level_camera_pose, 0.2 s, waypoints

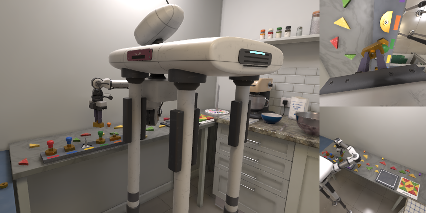R -366 312 1140, -1 100 0, 82 1 -58, 20. Base. Camera 1320, 0 19 98, 100 -2 0
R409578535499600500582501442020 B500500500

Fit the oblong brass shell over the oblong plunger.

R422576541500600500572500431000
